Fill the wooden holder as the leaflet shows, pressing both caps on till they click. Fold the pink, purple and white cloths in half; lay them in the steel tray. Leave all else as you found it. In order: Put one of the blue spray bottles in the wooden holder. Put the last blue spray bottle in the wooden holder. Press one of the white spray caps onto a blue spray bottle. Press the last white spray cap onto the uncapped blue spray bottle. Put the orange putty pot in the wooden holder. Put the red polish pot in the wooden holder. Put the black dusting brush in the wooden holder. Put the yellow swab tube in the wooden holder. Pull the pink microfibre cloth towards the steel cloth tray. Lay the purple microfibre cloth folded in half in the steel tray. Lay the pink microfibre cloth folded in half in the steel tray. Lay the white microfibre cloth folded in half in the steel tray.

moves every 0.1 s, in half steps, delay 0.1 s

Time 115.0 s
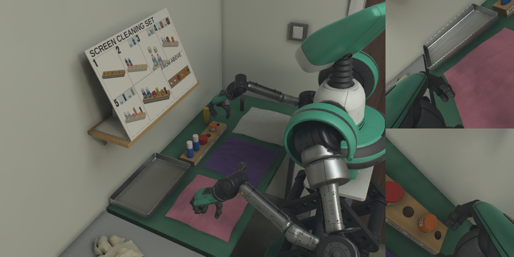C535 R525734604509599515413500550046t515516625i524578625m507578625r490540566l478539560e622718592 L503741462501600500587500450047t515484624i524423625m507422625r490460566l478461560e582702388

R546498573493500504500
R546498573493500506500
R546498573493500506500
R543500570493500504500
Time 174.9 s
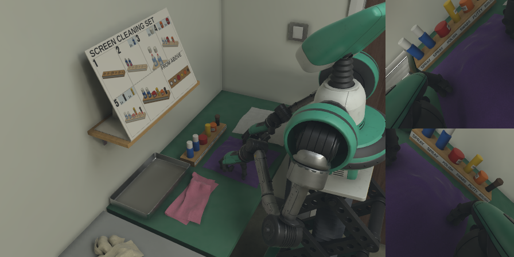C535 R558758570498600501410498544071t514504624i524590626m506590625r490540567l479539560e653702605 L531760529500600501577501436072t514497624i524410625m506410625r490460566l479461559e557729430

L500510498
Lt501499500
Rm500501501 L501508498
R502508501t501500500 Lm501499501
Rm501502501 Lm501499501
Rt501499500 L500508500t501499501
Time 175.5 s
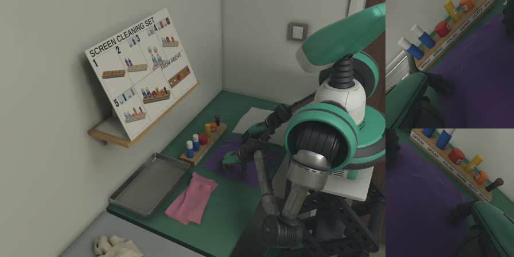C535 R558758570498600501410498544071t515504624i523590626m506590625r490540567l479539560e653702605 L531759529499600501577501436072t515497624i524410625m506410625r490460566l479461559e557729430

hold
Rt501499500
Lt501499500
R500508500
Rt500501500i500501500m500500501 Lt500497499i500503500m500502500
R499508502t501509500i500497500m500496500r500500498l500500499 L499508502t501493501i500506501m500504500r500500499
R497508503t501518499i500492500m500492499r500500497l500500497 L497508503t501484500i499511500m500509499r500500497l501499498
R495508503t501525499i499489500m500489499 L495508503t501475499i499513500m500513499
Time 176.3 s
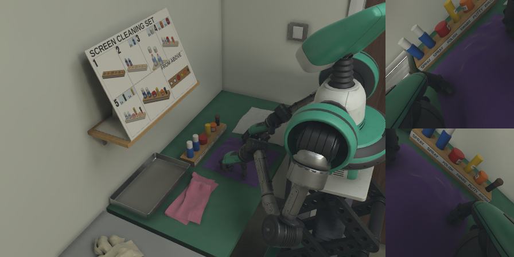C535 R558758570499600501410498544067t515505624i523587626m506588625r490540565l479539558e653702605 L531760529500600501577501436068t515497624i524416626m506412625r490460565l479461559e557729430

R493506506t501525498i499490500m500488499r500500497l501500497 L493508506r500500497l501500497
R491508506t502523497i500488499m500490499r500500497l501501497 L491508506t502475497i500509499m500509499r500500497l500500498
R492508508t502520496i500488499m500490499 L489508507t502477497i500510499m500509499l500500498
R495508505t501508499i500490499m500492500r500500497l500500498 L491508506t502484497r500500497l500500498
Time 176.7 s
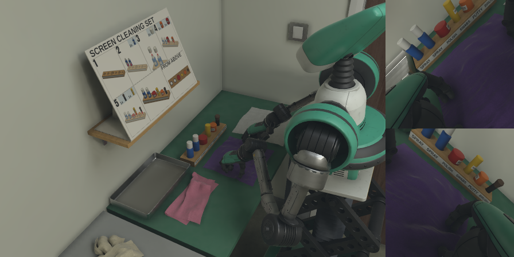C535 R556758571498600501410498544029t516532622i523578625m506573624r491540561l479540555e652702605 L530760530500600501577500436035t515477623i523426625m506426623r490460561l479460556e557729431

R497506503t500501500m500496500r499500499l500500499 L493508504t501493499i500507499m500505500l501499498
R499506502t499491502i500498500m500502501r499500502l501500502 L496506501t500500501i500505500m500503501r500499497l501499498
R499506502t499487502i500500501m500505501r500499503l500500504 L496506501t499503501i500502500m500501501r500500499l500500499
R497506503t499486503i500501501m500505502r500501504l500499503 L497506503t499506502i500498501m500498502r500500502l501500502
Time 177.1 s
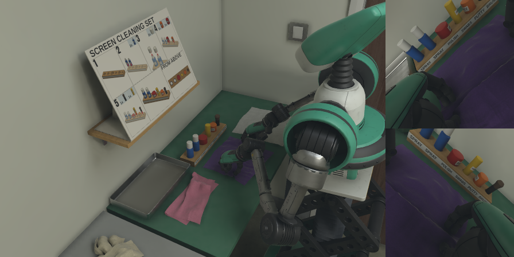C535 R555758571498600501410498544027t516530622i524574625m506571624r490540562l479540555e652703605 L529760531500600501577501436022t516470623i523432624m506432624r490460559l479460553e556729431

R497506503t499490502i500502501r500501503l500500502 L497506503t499510502i500494501m500494502r500499505l500500503
Rt499491501r500500502l500500502 Lt499511502i501492501m500492502r500500506l500501503
Rt499490501i501504500m500502500r500500502l500500502 Lt499512501i501492501m500492501l500500502
Rt499490501 Lt499513501i501493501m500493501l500500502
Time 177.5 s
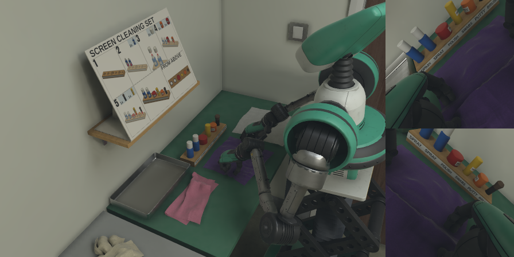C535 R554758571498600500410498544036t515522624i523573625m506573625r490540566l479539559e651703605 L529760532500600501577501436031t515474623i524427625m506428625r490460565l479461557e556729432

Rt499490501i501505500m500503500 Lt499513501m500494501r500500501l500500502
Lt500512501i500495500m500495501
Rt499490501i500502500 L500508498i500495500l500500501
Rt499489501 Lt500510501m500496501l500500501
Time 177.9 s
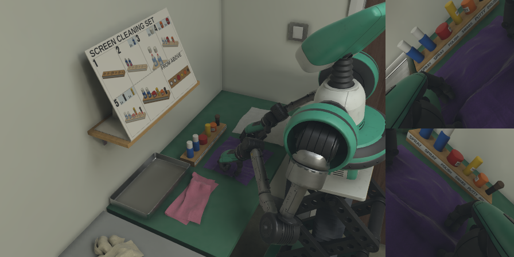C535 R554758571499600500410499544040t515521624i524577625m506576625r490540566l479539559e651703605 L528760532500600501577501436041t515480624i524423625m506425625r490460566l478460559e556729432

Rt499488501m500502501 Lt500511501i500499500m500496501
Rm500501500 L503508495i500502500
R508508498t499487500i500499500 L505508495t499512501i500501500m500495501
R510508498t499485500i500501500m500502500 L506508492t499513500i500499500m500493500
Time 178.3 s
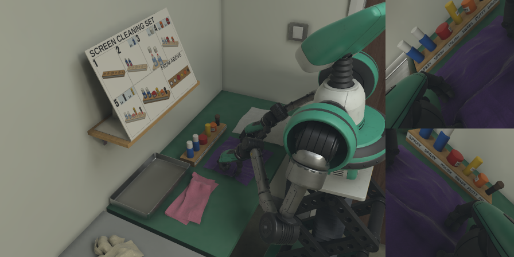C535 R554758572499600500410499544042t515519624i524577625m506576625r490540566l479539559e651703605 L528759532500600501577501436045t515482624i524423625m506423625r490460566l478460559e556729432

R510508498i500499500m500501500 L508508492i499500500m500495500
R510508498t500485500i500503500m500503500 L508510492t500515500i500497500m500492500
R509508496i500502500 L508508492i500498500m500495500
R511508495t500486499i500505500m500505500 L508508492t500516499i500495500m500492500
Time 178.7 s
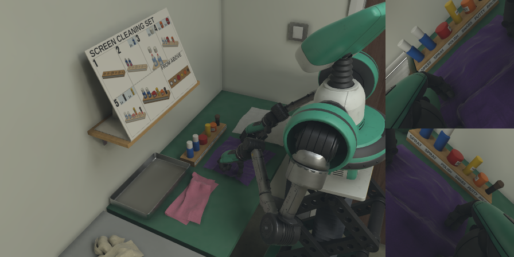C535 R555758571499600500410499544053t515512624i524579625m506580625r490540566l479539559e652703605 L529759531500600501577501436054t515488624i524420625m506416625r490460566l478460559e556729431

Rt500488499i500502500 L508508492t500514499i500498500m500496500
R510508498t501486499i500504500m500507500 L508508492t501517498i500494500m500493500
R510508498i499505500m500507500 L508508492t501514498i500495500m500494500
R508506498t501498500i499506500m500508500 L509508494t501515498i500494500m500493500
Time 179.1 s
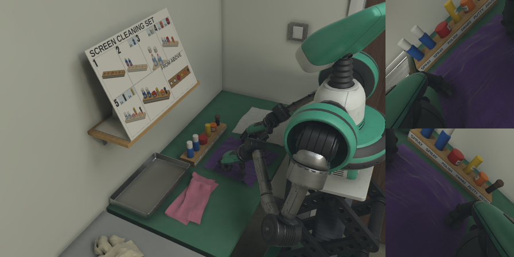C535 R556758571498600501410498544072t515498623i524584625m506585625r490540566l479539559e652702605 L531760530500600501577501436074t515502623i524415625m506410625r490460566l478460559e557729430

R506506499t500501501i499500500m500504501 L507508494t500505500i500494500m500493500
R504506499t500503501m500500501 L505506495t500494502i500494500
R504506499t500504501i500499500m500500501 L505506495t500491502i500501500m500499501
R506506499t500510501i500497500m500496500r500500499l500500499 Lt500485502i500507500m500507501r500500499l501500499
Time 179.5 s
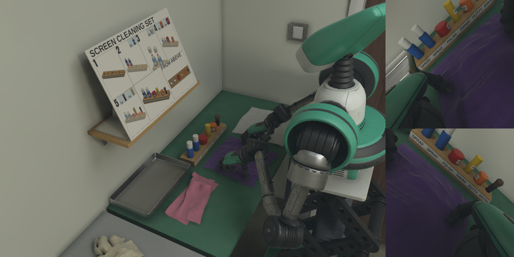C535 R557758570498600501410498544072t515500624i523585625m506588625r490540566l479539559e653702605 L532760529499600501577501436083t515505624i523409625m506404625r490460566l478460559e558729429

Rt500518500i500493500m500492499r500500497l501500497 Lt500477501i500512500m500513500r500500497l501500497
Rt501524500i499490500m500488499 Lt501473501i499511500m500516500
Rt501522499m500490499r500500497 Lt501476500i499508500r500500497
R497508505t501514499m500495500r500500497l501500498 Lt501483500r500500497l500500498
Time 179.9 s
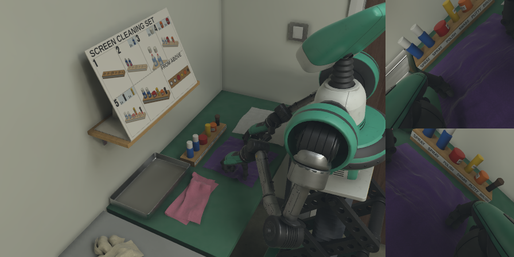C535 R558758569499600500410499544056t515508625i523579625m506580624r490540564l479539557e653702605 L533759528500600501577500436062t515495625i523421626m506416625r490460563l479460557e558729429

Rt501512498i500495499m500496500r500500497l501500498 Lt501486499i500504500m500503500l500500498
Rt501509499i501495499m500497500r500500497l500500498 Lt501490499r500500497l500499498
Rt500506500r500500497l500500498 Lt501492499r500500497l500499498
Rt500505500i500497500m500499501l500501498 Li501502499m500502500l500499498
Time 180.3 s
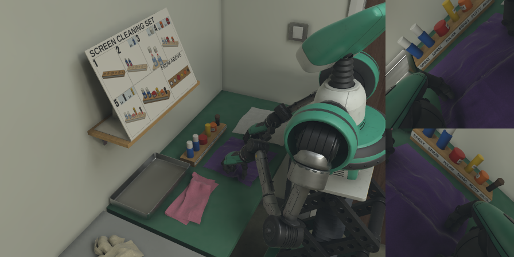C535 R558758570499600500410499544045t515514624i524573625m506574624r490540560l479539554e653702605 L532759528500600501577500436052t515489625i523425626m506420625r491460559l479460554e558729429

Rr500501499l500501499 Lr499499499
Rt500498500i500509501m500507501r500500507l500500506 Lt500495500r499498500
Rt500492500i500515501m500514501r499502506 Lr499499502l500500502
R499504504t500489500i501517500m500519500r499501505 L498506500i500500501
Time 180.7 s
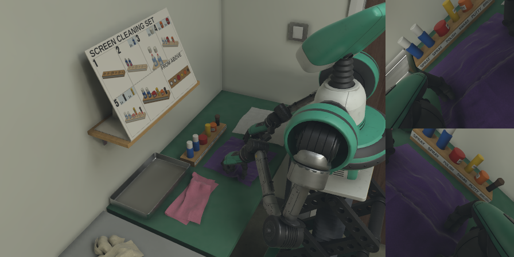C535 R558758570499600500410499544049t515513624i523576625m506578625r490540564l479539558e653702605 L532759529500600501577500436051t515490624i524426625m506421625r490459559l478459553e558729429

R501494504502498500500t500488500i501517500m500517500r500500502 L498496500500504502500t500498500i500496501m500498500r500500502
R499484502t500490499i501513499m500513499r500499501 L498484500500506502500t500502500i500490501m500493501r500500502l500500502
R495472503t500498500i500503500m500503500 L495472503500504502500t500507500i500486500m500491500l501502504
R493470504500498500500t500502500i500497500m500496500 L491470506r500500502
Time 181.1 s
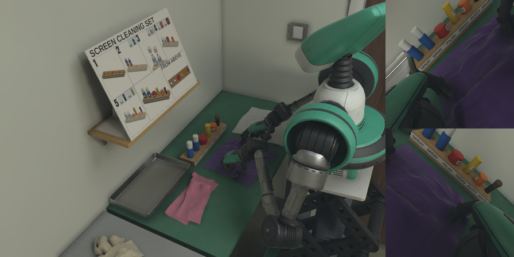C535 R557755570499600501410499543078t515501624i524593625m506595624r490540566l479539559e653701605 L532757529500600501575501434060t515491624i524417626m506415625r490459562l478460556e557729429

R487474507t500504501m500494501 L485476514m500496500r500500502l501501503
R484484510t500503500i500497500 L480484519r500500502
R480496513 L478494520r500500502l500500501
R482504512m500499500 L477500518r500500502
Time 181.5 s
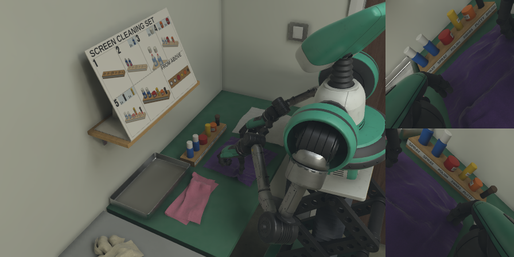C535 R555752572499600501410499543070t515505624i524589625m506590625r490540566l479539559e651701606 L529753532499600501575501434068t515495624i524412625m506411625r490459564l479461559e555729433

R487510507 L486510511
R495514503 L493514506r500501501
hold
R500504500 L500504500
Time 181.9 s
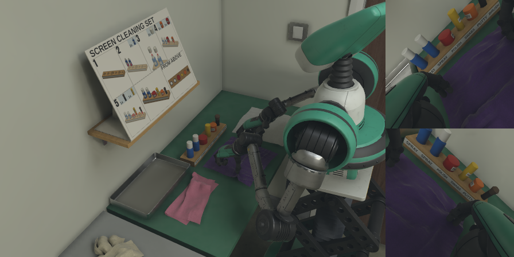C535 R553754573499600501410499543069t515505624i524589625m506589625r490540566l479539559e650702606 L526755534499600501575501434069t515495624i524412625m506411625r490460566l478461559e554729435

hold
hold
R500502500 L500502500
R501510498 L502508500
R503518495 L502516500
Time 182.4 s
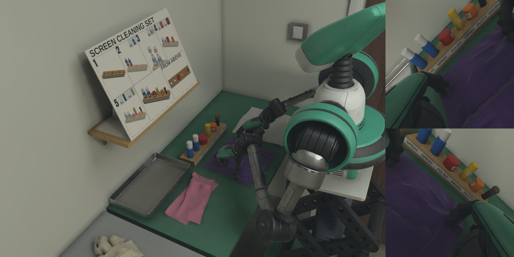C535 R552754573499600501410499543069t515505624i524589625m506589625r490540566l479539559e650702606 L526756534499600501575501434069t515495624i524412625m506411625r490460566l478461559e554729435

R503520495 L502518500
R501516498 L502518500
R500512500 L502514500
R500510500 L500510500
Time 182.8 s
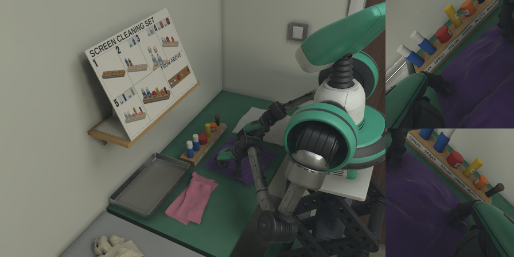C535 R553758573499600501410499543069t515505624i524589625m506589625r490540566l479539559e650703604 L527759534499600501575501434069t515495624i524412625m506411625r490460566l478461559e555729434

R502510500 L500510500
R502512500
R502510500
hold
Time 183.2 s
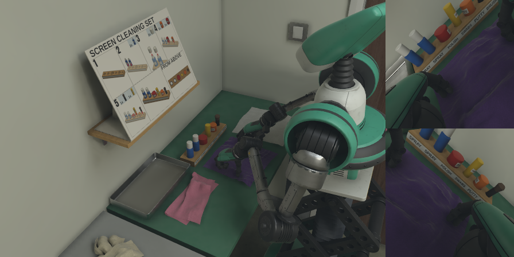C535 R553758573499600501410499543069t515505624i524589625m506589625r490540566l479539559e650704604 L526760534499600501575501434069t515496624i524412625m506412625r490460566l478461559e555729434

R502508500 Lt501499500
hold
Rt501500501m501499501 L500508498
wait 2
L500508500
Lt501498501
hold
R500510500t500501499i500497500m500497500
R498510500t500503500 L498508500t501490500i500504500m500504500r500500499l500500499
R498510500t500512500i499492501m500493500r500500498l500500498 L497508503t501482499i499509500m500509499r500500497l501500497
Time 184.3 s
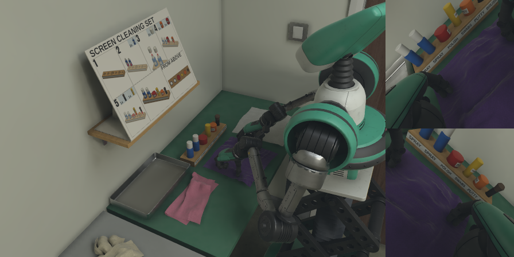C535 R553758573499600501410499543068t515505624i524587625m506588625r490540566l479539559e650704604 L527759534499600501575501434069t515495625i524412625m506411625r490460566l478461559e555729434

R496508501t501523499i499488500m500488499r500500497 L495508503t501475498i499511500m500511499
R495508503t501524498l501500497 L493508506i499509500m500511499r500500497
R493510504t502523498i499489499m500490499r500500497 L491508506t502475497i500509499m500509499r500500497l501499497
R491510506t502522496i499488498m500491498r500500497l501501498 L491508506t502478496i500510499m500509499
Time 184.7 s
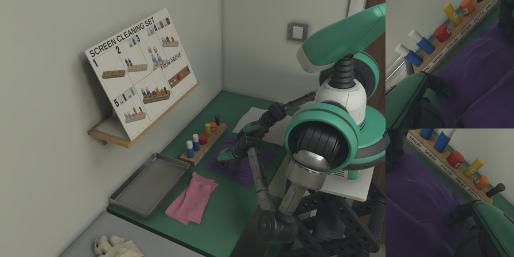C535 R552758573499600501410499543046t515517624i523579625m506577624r490540563l479539557e650704604 L526759534500600500575500434045t514482624i523422625m506423624r490460562l479461556e555729435

R493508506t501514497i500489498m500492499l501500498 L491508506t502487498i500508499r500500497
R495508505t501509498i500492499m500496500r500500498l500500498 L493506504t500497499m500504500l500500498
R497508503t500497501i500497500m500501501r500500501l501500500 L496506501t500506501i500501500m500499501r500500501l500500501
R499506502t499490502i500501501m500504501r500500503l500500503 L496506501t499510502i500497501m500497502r500499504l500500503
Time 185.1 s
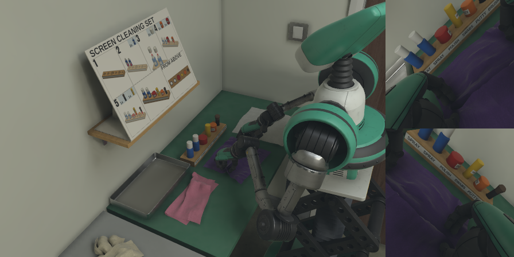C535 R550758574499600501410498543023t516532621i523571624m506569623r490540561l479540555e649704604 L525760535499600501575501434021t516467622i523430624m506430623r490460560l479460554e554729436

R499506502t499488503i501504502m500505502r500500504 L497506503t499513502i501495501m500495501r500500504l500501504
R497506503t499488502i501505501r500501503l500500503 L495506503t499512502m500495501l500500502
Rt500488502i501506501r500500502 Lt499512502i501494501m500495501r500500502l500500502
R500508502t500488502i501506501r500500502l500500502 Lt499512502i500495501m500496501r500500502l500500502
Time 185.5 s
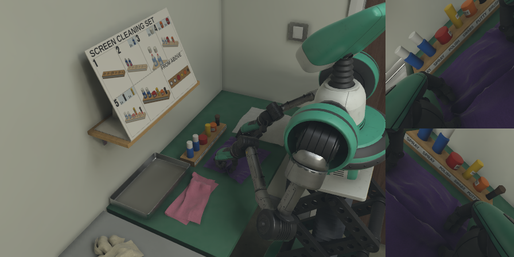C535 R549758574499600501410498543031t515526623i524571625m506573625r490540564l479540558e648705604 L524760536499600501575502434032t516474623i524428625m506427625r490460563l479461557e554729437

Rt499488502i500505501m500503501 Lt499512502i500496501m500497501r500500502
Rt499488502i500505501 Lt499513502i500496501r500500502
Rt499487501 Lt499513501
Rt499487501m500502500 Lt499513501i500498500
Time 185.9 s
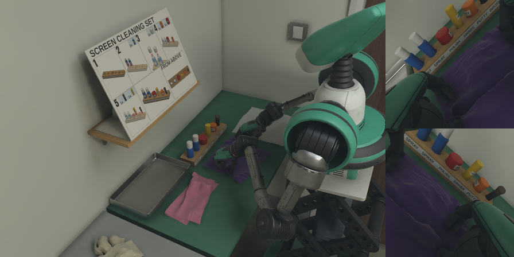C535 R549758574499600501410498543036t516523624i524575626m506574625r490540566l479540559e648705604 L524759536499600501575502434037t515477624i524425626m506424625r490460566l478461559e554729437

Rt499486501 Lt499514501
Li500499500m500500501
Rt499487500i500502500 Lt499513501i500501500
Rm500499500 Li500502499m500501500
Rt499487500i500501500
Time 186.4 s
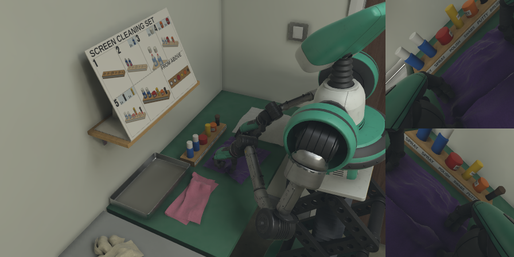C535 R549758574499600501410499543042t515519624i524576626m506576625r490540566l479540559e648705604 L523759536499600501575501434042t515481625i524423626m506425626r490460566l478461559e554729437

Li500501500
Rt500507499i500496499m500496499r500500499l500500499
Rt501518498i499492499m500492498r500500497l500500497 Lt499510500m500501499
Rt502524495i499488498m500490497 Lt500498500i500505500m500506500
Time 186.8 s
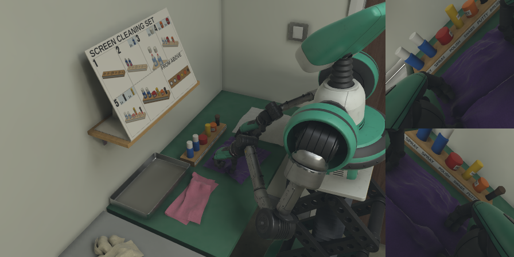C535 R549758574499600501410499543043t515516624i524576625m506574625r490540566l479540559e648705604 L524759536499600501575501434041t515481625i524425626m506425626r490460566l478461559e554729437

R506508499r500500497l501501497 Lt500497500i500506500
Rt502517496i499488498m500494499r500500497l501501498 L505508495t500496500i500506500m500505500
R507508496i499489498m500495499l501501498 Lt500496500i500506500m500506500
Ri499489498m500495499r500500497l500500498 Lt500496500i500506500m500501500
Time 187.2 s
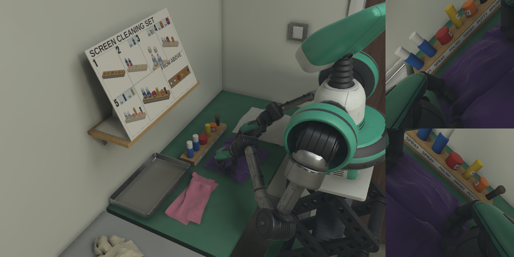C535 R550758574498600501410498543013t517539620i523569625m506565622r490540562l479540556e649705604 L524759536499600501575501434035t515479624i524430626m506428626r490460566l478461559e554729437

R509508496t500504499i499490498m500495499l500500498 L503508497t500496500i500506500
Rt500504499i499491498m500496500r500500497l500500498 L503510495t500495500i500506500
R508506498t500504499i500492498m500496500l500501498 L503510495t500495500i500507500
R508506498t500503500i500493499m500497500r500501498l500501498 Lt500495500i500507500
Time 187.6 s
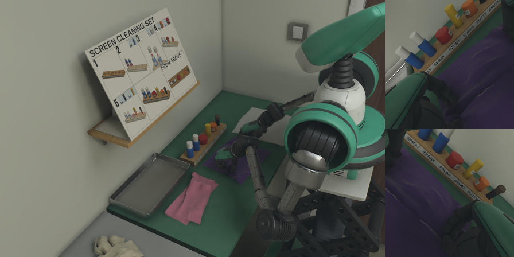C535 R550759573498600501410498543000t517545619i523562623m506559621r490540559l479541553e649705604 L524759536499600501575501434029t515476625i524436626m507429626r490460566l478461559e554729436

R508504498t500503500i500493499m500497500 L503510497t500494500i500503499
R508504498t500503500m500497500 L503510497t500493500
R508506498t500504499i499492499m500496500r499501499 Lt500498499i500502499m500501499
R505506497t500505498i499493498 L501510498t501491497i499507498m500506498r500500499
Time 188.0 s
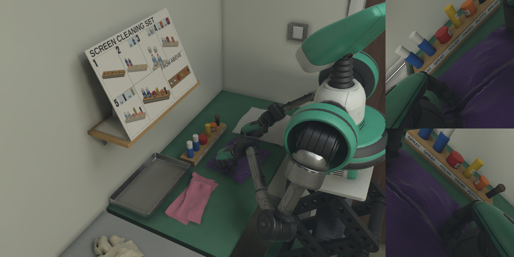C535 R551759573498600501410498543000t517547619i523558624m506555622r491541557l478542551e650704604 L525759535499600501575501434022t515472625i524441625m507429626r490460566l478461559e555729436

R505506497t500505498i499492498m499496499r499501499 Lt502483495i498511497m499509497r500500497l501500497
Rt500506498i499491497r500502499 L500508498t502478493i498512496m499511497
Rm500496499 Lm500507498r500500497
Rt500506498m500496499 Li498507498m500504499r500500497l501500498
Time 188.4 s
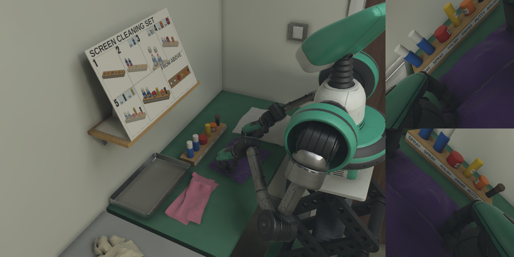C535 R552758573498600501410498543000t517548619i524556624m505553622r490542556l478542551e650704604 L526760535500600501575501434006t515464622i523448624m506437623r490460564l479461557e555729435

Rt500507498 Lt502485495i498508498r500500497l501499498
Ri498492497m500496498 Lm500503500r500500497l500500498
Ri498491497 Lt502484494i498509497r500500497l500500498
Rt500508496m500496498 Lt502482494i498510497m500504499l500500498
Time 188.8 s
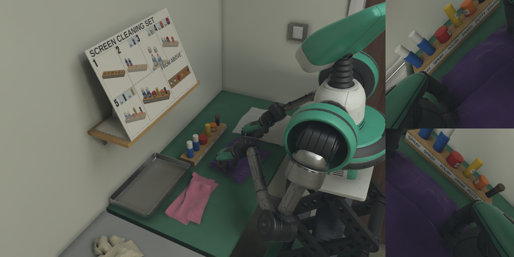C535 R552758573498600501410498543000t517548620i524556624m506552623r490543556l478542551e650704604 L525760535499600501575501434004t515464623i523449624m506441622r491460560l479460554e555729435

Ri498490497 Lr500499497l500499498
Rm499495498
Rt500508497 Lt502480493i497511496m500504499l500499499
Lr499499499l500499499
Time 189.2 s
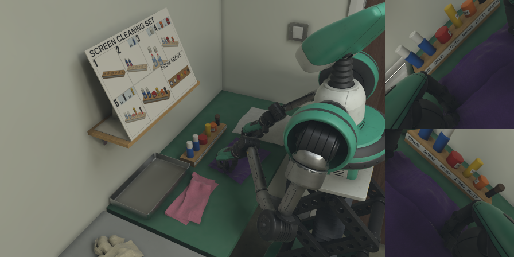C535 R552758573498600501410498543000t517548620i524556625m505551623r490543556l478542551e650704604 L525759535499600501575502434003t515465624i523450625m506444622r491459557l479459552e555729435

R503504497t500505498i498492497m500498499r500500501 Lt502479492
R503496497t499498501i499496499m501501501r500498504l501498502 Lt502478492i498511496r499499499l500499499
R503486497t499486503i500505500m501510502r500498508l500499505 Lm500503499r500498499
R500478500t499481504i501510501m501513503r500498508l501498507 Li498511495
R500476500t499486503i500507501m500509502l500499505 Lt502477491i497511495m499504498
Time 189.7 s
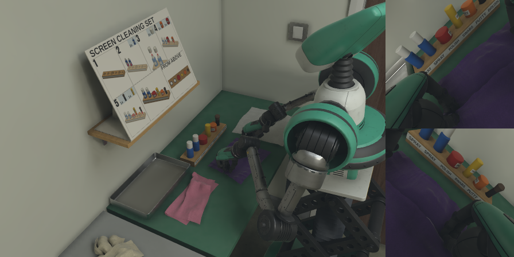C535 R553757572499600501410499543000t516541622i524557625m506556624r490541561l479540555e650703605 L525759535499600501575502434003t515465624i524451625m506444623r490458556l478458551e555729435

R502476500t499491502i500506501m500506501r500499503l500499504
R505478497t500495500i500503500m500504500 L501510498
R507482496t500491500i500508500m500509500
R509486494t500487500i500513500m500513500
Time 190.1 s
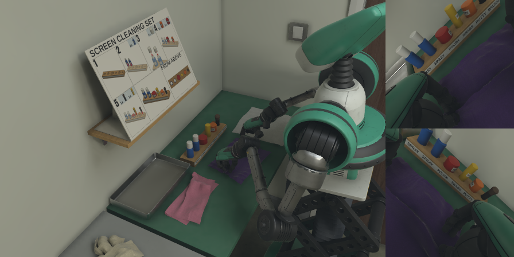C535 R553752572499600501410499543022t515529625i524565626m506566626r490540566l478539560e650702606 L525759535499600501575502434003t515465624i524451625m505444622r490457556l478458551e555729435

R509492494
R505496497t500499500i500501500m500500499
Rt500498500i500501500m500501500
Rt500494500i500505500m500505500
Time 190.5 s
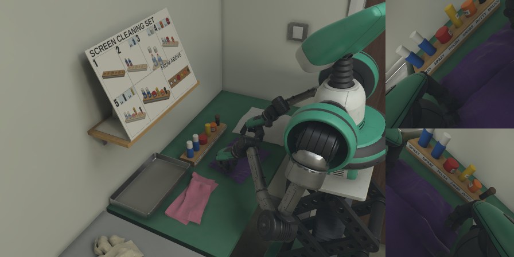C535 R555750571499600501410499543040t515519625i524575626m506575625r490540566l478539560e651701606 L525759535499600501575502434003t515465624i524451625m505444622r490457556l478458551e555729435

hold
hold
hold
hold
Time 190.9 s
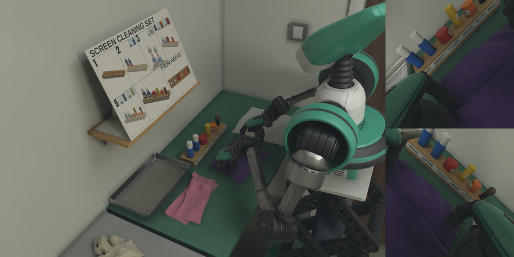C535 R555750571499600501410499543053t515512625i524581626m506581625r490540566l478539560e651701606 L525759535499600501575502434003t515465624i524451625m505444622r490457556l478458551e555729435

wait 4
R501500498500504500500t500504500i500497500m500497500
R503500497500508500500t500507499m500497499l501500499
R505504495500510500500t500503500i500498500m500498500l501500500
R505506495500512500500t500506499i500497499m500497499
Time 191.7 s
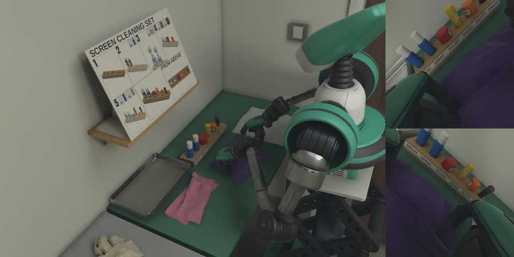C535 R555750571499600501411499546047t515517624i524579626m506578625r490540566l479539559e651702605 L525759535499600501575502434003t515465624i524451625m505444622r490457556l478458551e555729435

R507510494500516500500t500499500i500499499m500499500
R505514497500516500500
R501518498500510500500i500501500
R500518500500506498500
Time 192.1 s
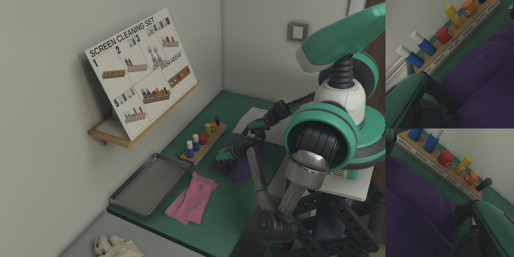C535 R557753570499600501417499555045t515517624i524577625m506577625r490540566l479539560e650706603 L525759535499600501575502434003t515465624i524451625m505444622r490457556l478458551e555729435

R500518500t500499500
R500516500
R500510500
hold
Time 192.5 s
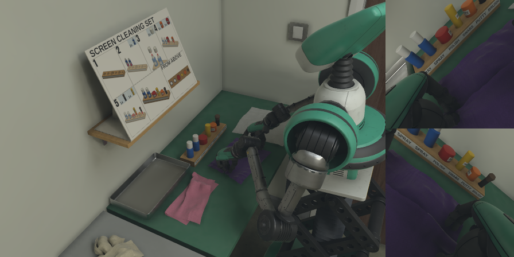C535 R557756570500600500417500556046t515516624i524578625m506577625r490540566l479539560e651707602 L525759535499600501575502434003t515465624i524451625m505444622r490457556l478458551e555729435

hold
Rt500503500i500498500m500498500
Rt500505500i500496500m500496500
R498500500m500496500
Rt500504500i500496500m500496500
Rt500504500i500496500m500496500
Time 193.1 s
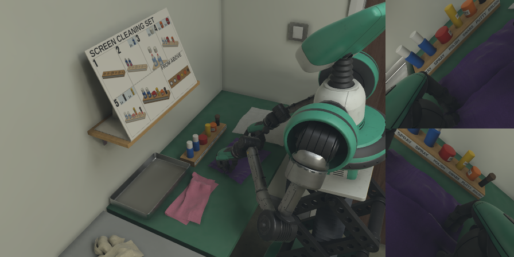C535 R557756570500600501417499556038t515520624i524574625m506573625r490540566l479539560e650707602 L525759535499600501575502434003t515465624i524451625m505444622r490457556l478458551e555729435

Ri500496500m500496500
Rt500504500i500496500m500496500
Rt500504500i500496500m500496500
Rt500504500i500496500m500496500
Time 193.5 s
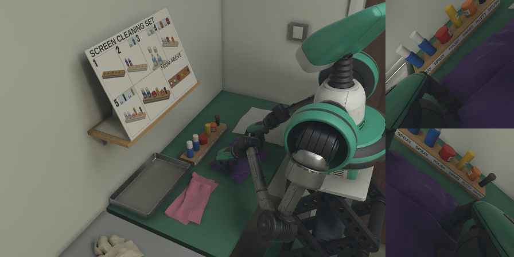C535 R557756570500600501417499556029t515524624i524569625m506569625r490540566l479539560e650707602 L525759535499600501575502434003t515465624i524451625m505444622r490457556l478458551e555729435

Rt500504500i500496500m500496500
Rt500504500i500496500m500496500
Rt500504500i500496500m500496500
Rt500504500i500496500m500496500
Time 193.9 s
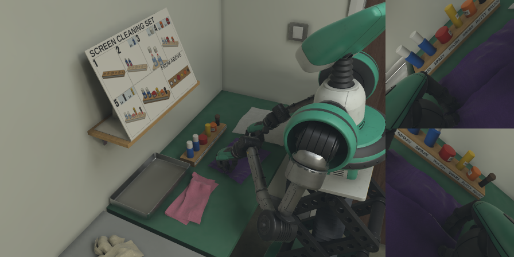C535 R557756570500600501417499556020t515529624i524564625m506564625r490540566l479539560e650707602 L525759535499600501575502434003t515465624i524451625m505444622r490457556l478458551e555729435

Rt500504500i500496500m500496500
Rt500504500i500496500m500496500
Rt500504500i500496500m500496500
Rt500504500i500496500m500496500
